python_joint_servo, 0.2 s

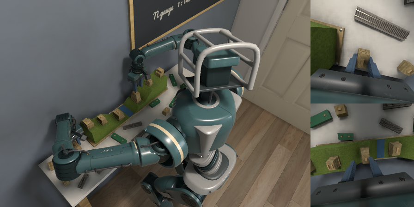R joints 101 24 -99 96 100 -85 64, 455 -58 145, 0 0 -100, -12 99 0, 39. L joints 99 60 -120 91 -85 68 -149, 473 372 22, 0 0 -100, -4 100 0, 31. Torso joints 329. Base. Camera -199 566 1034, 42 -51 -75, -74 -67 3
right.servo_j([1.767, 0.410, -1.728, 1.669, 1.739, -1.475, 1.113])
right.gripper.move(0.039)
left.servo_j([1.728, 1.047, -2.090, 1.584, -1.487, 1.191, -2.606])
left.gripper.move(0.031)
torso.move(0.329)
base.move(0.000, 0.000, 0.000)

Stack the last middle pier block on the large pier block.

right.servo_j([1.794, 0.549, -1.700, 1.826, 1.752, -1.515, 0.973])
left.servo_j([1.764, 1.063, -2.075, 1.604, -1.480, 1.236, -2.604])
left.gripper.move(0.000)
